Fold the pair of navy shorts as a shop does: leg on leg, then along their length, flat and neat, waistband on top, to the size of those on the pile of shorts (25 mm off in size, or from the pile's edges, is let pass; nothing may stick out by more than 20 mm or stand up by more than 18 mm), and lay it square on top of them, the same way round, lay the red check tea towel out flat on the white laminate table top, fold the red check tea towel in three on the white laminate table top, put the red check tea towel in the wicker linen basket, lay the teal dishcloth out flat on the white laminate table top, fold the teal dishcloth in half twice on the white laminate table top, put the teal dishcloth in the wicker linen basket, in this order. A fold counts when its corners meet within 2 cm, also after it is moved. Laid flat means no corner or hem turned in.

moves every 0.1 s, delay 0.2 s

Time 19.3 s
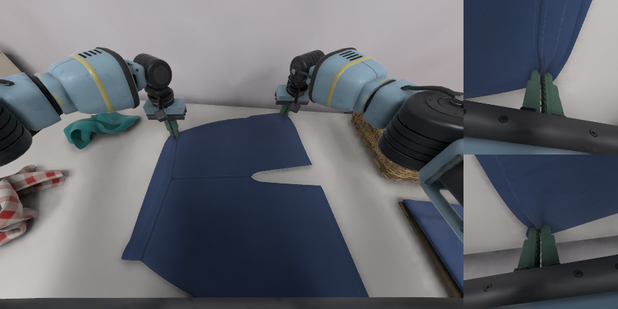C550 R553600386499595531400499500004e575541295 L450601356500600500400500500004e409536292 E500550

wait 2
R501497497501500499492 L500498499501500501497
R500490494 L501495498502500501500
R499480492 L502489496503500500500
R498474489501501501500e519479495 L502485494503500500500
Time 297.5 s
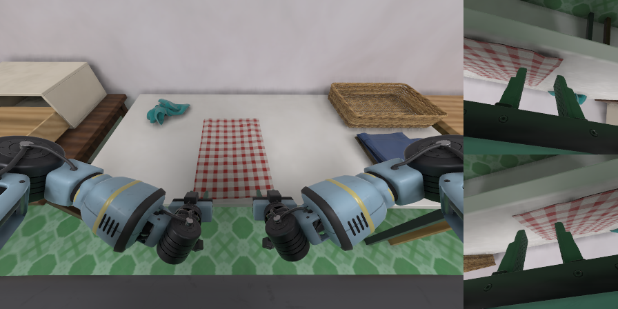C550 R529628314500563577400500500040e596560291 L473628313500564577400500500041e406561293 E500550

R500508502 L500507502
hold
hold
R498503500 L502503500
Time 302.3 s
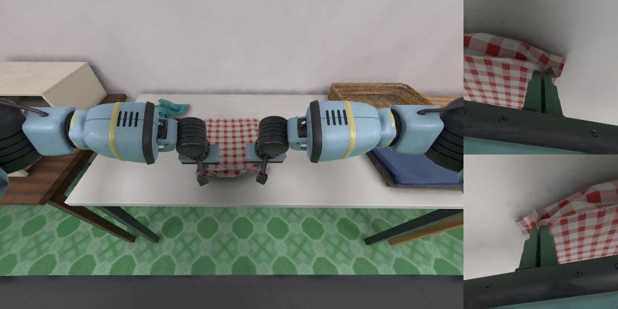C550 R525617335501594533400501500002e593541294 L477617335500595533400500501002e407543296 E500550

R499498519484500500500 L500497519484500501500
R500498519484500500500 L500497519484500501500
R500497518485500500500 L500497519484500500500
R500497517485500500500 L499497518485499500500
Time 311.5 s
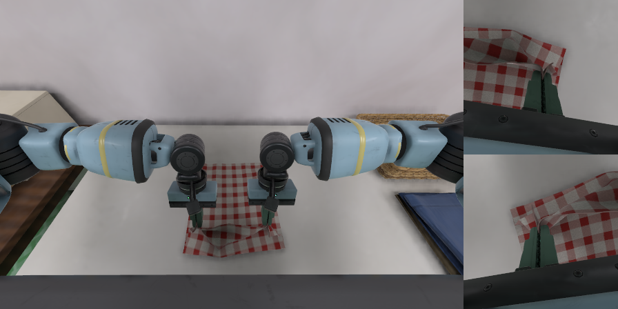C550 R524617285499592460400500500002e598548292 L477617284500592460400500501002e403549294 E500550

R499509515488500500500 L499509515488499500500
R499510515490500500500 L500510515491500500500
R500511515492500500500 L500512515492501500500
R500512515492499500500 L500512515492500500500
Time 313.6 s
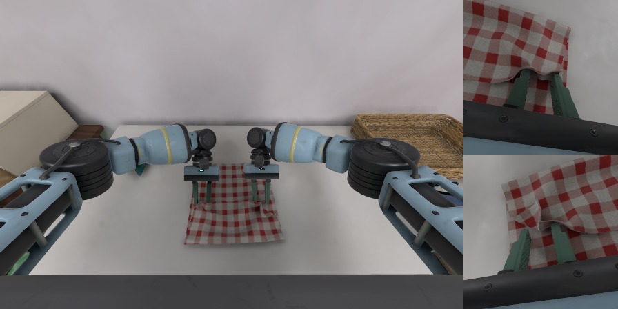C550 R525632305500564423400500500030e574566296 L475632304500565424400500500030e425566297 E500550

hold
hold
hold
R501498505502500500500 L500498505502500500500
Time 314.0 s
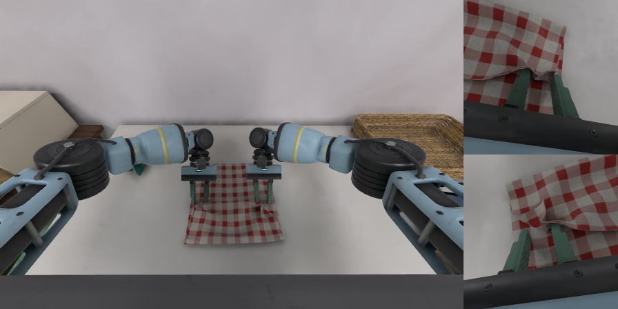C550 R527632305500564423400500500030e575566296 L473632304500565424400500500030e423566297 E500550

R501495511505500500500 L499495511504500500500
R502491517507500500500 L498491517507500500500
R502489520509500500500 L497489520510500500500
R502488518512500500500 L498487519512500500500
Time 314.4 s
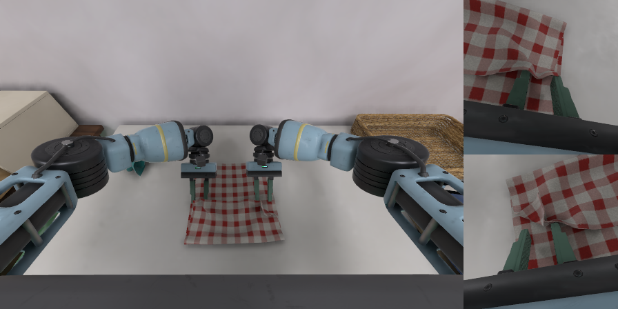C550 R527631308500568427400500500030e576564296 L473631308500568426400500500030e423565297 E500550

R501488514514500500500 L499488515514500500500
R500487510515500500500 L500488511515500500500
R500487508516500500500e519478500 L500487509516500500500e483479500
R500487508516500500500e518478499 L499487508516500500500e483478499
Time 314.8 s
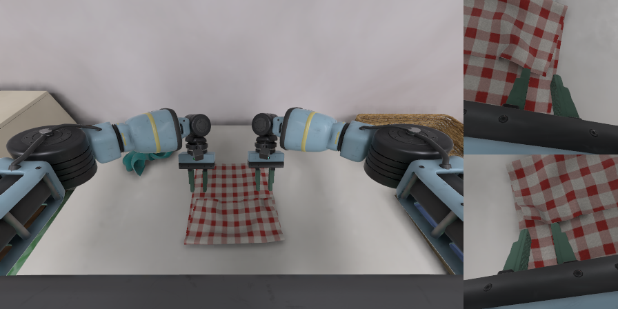C550 R528625315500580440400500500030e579558297 L472625315500580441400500500030e420558298 E500550

R500487507515500500500e516481498 L499487508515500500500
R500489506512500500500e513485497 L500490507512500500500
R500493504509500500500 L500493505508500500500
R500496502 L500496503505500500500
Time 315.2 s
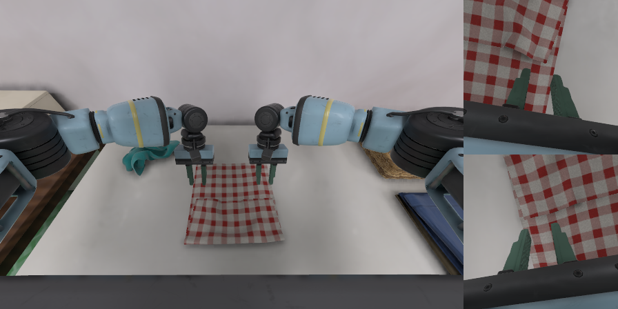C550 R528619318500592460400500500030e587549296 L472619318500592460400500500030e413549297 E500550

L500499500
hold
hold
R503503497503500500510 L498503497502500500510
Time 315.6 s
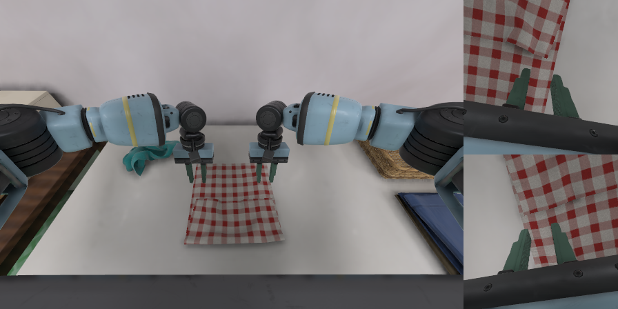C550 R528618319500594465400500500030e589547296 L472618319500594466400500500030e410547297 E500550

R505507493505500500500 L497507493504500500500
R508510488507500500500 L495510489507500500500
R511512485509500500500 L493512487509500500500
R512513484510500500500 L493513485510500500500
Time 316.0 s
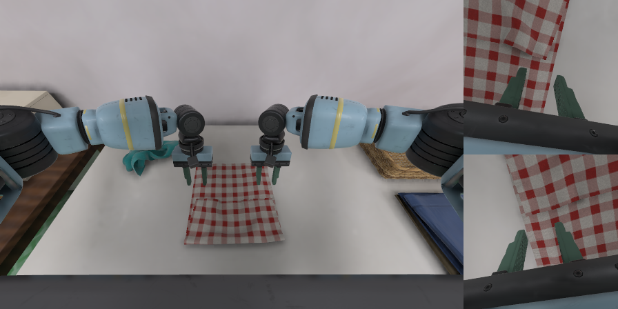C550 R529620318500595469400500500040e591547295 L472620318500595469400500500040e409547296 E500550

R511513484511500500500 L493513484510500500500
R511513484511500500500 L493512485511500500500
R511513485510500500500 L493513487511500500500
R508516490509500500500e511502494 L495516492509500500500
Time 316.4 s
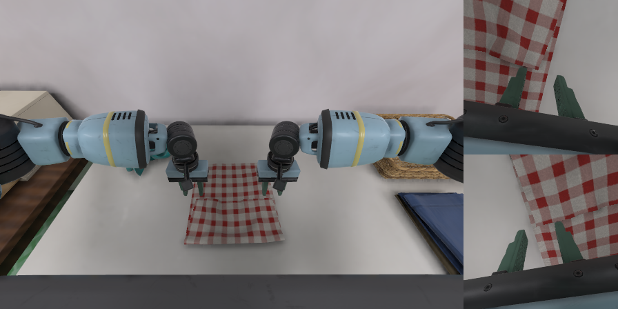C550 R534626310500599486400500500040e600547291 L468626311500599485400500500040e401548293 E500550

R504519496507500500500e505506497 L497519497507500500500
R502518501505500500500e501507499 L498518501505500500500
R501514503503500500500 L499514503503501500500
L500508502
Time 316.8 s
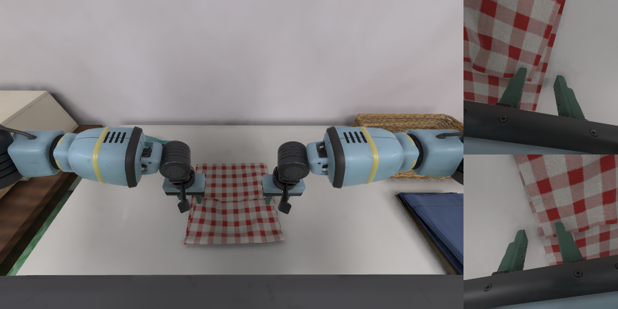C550 R537633306500600498400500500040e605548288 L466633308500600498400500500040e397550291 E500550

R500502500 L501502501501500500500
L500502500
hold
hold
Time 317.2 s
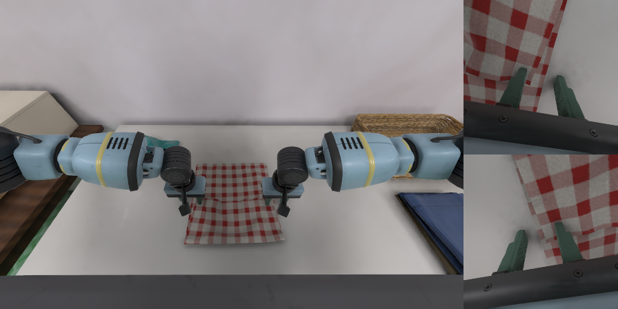C550 R537635307500600500400500500040e605550288 L466635309500600500400500500040e397552291 E500550

R501501501 L497502500
R503501501 L494502500
R504501501 L492502499e496496498
R504501500 L491501499
R504501500 L491501499
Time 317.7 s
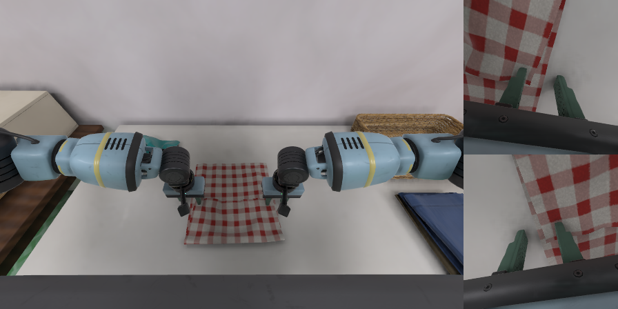C550 R538635307500600500400500500040e605550288 L465635309501600501400501500041e396551290 E500550

R503501500 L492502499
hold
hold
hold
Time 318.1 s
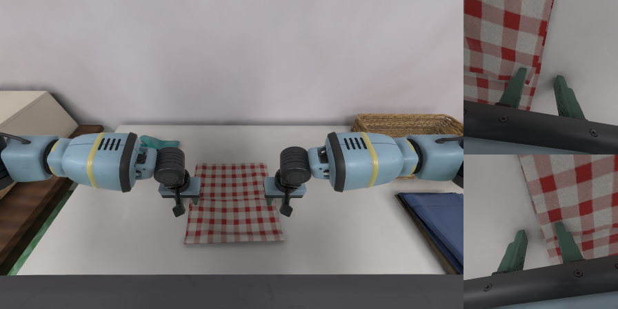C550 R539635307500600500400500500041e607550288 L462635308501600501400501500041e394550289 E500550

L498501499
R501497500 L497497499
R501491501 L496492500499500501500
R499483505499500500500 L499484504498500501500
R496480509498500500500 L502480509497500500500
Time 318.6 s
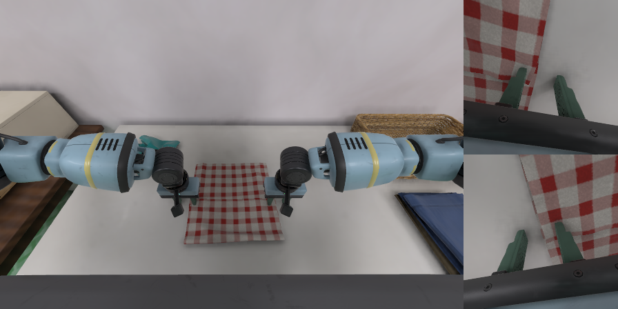C550 R539635307500600500400500500040e607549287 L462635308500600500400500500040e393550289 E500550

R494483516496500500500 L506482516496500500500
R491487522494500500500 L508487522494500500500
R490489525492500500500 L509489525493500500500
R490489525493500500500e479496511 L508489525493500500500
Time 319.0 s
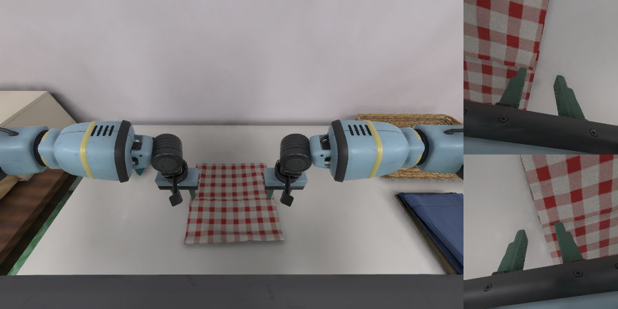C550 R538628311500600497400500500040e606546289 L462628312500600496400500500040e394547290 E500550

R490489524493500500500e478496511 L508489524493500500500
R490489525493500500500 L508490524493500500500e522497510
R490492526494500500500 L509492525494500500500
R491495526494500500500 L509494526494500500500
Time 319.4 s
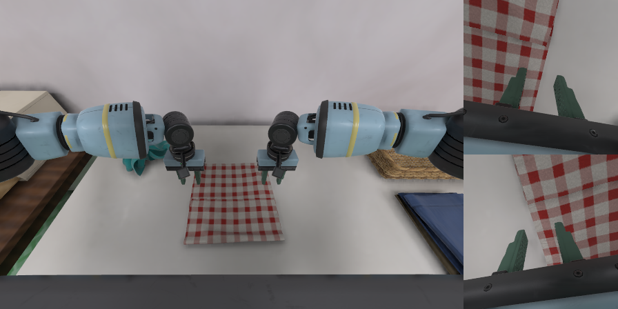C550 R534623322500599486400500500040e597545293 L466623322500599486400500500040e402546294 E500550

R492501526494500500500 L508501525494500500500
R492504526495500500500 L507504526496500500500
R494504521497500500500 L506504522497500500500
R496503515498500500500 L504503515498500500500
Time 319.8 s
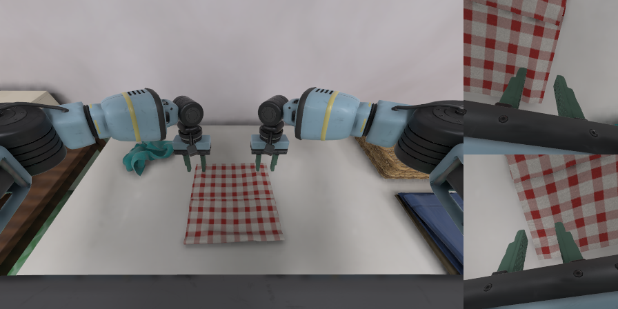C550 R530621333500597476400500500040e585547297 L470621334500597476400500500040e414547298 E500550

R498502508 L502501508
hold
hold
hold
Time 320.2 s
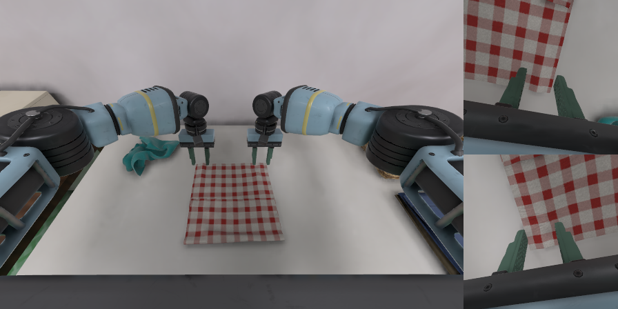C550 R528622340500596472400500500040e576550299 L472622340500596473400500500040e423550300 E500550

R501504502499500500500 L500505502499500500500
R500509505498500500500 L500509504497500500500
R499515507496500500500 L499514507496500500500
R500518508496500500500 L499517509496500500500
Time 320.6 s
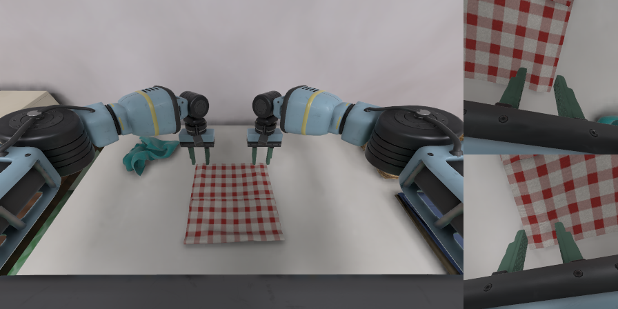C550 R528623341500596472400500500040e575550299 L471623341500596472400500500040e423551300 E500550

R500519508496500500500 L500520508495500500500
R500519507496500500500 L500519507496500500500
R500517504497500500500 L500516505497500500500
R500512502498500500500 L499512502
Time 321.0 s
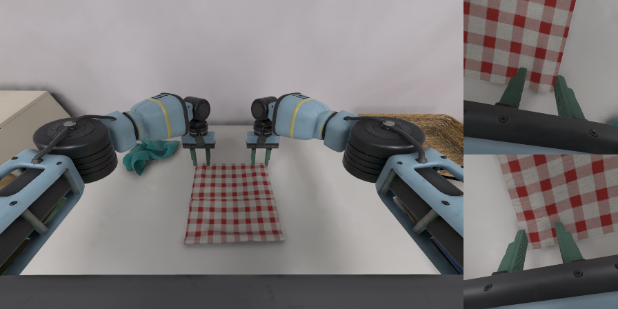C550 R528630344500594466400500500040e566557299 L471630344500594466400500500040e433557300 E500550

R500506501 L500506501
L500502501500500500500
hold
hold
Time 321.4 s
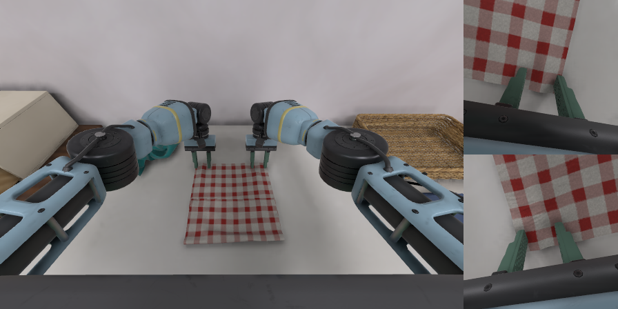C550 R528635345499593462400499500040e556561298 L471635345500593463400500500040e441561299 E500550

R497502500 L503501500
R494502500 L505502500
L505502500
hold
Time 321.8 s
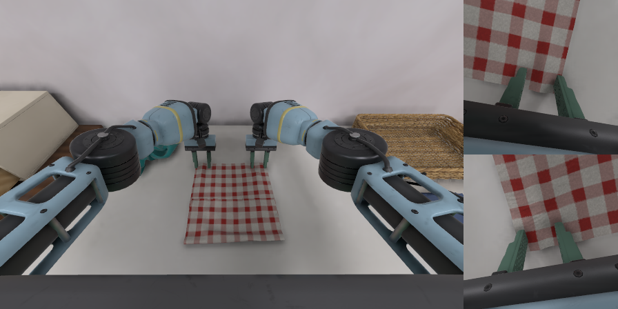C550 R528635345500593463400500500040e556561298 L471635346500593463400500500040e442561299 E500550

hold
hold
R498502500500500500495 L502502500500500501495
R496502500 L503502500
R495502500500500500495 L504502500500500500495
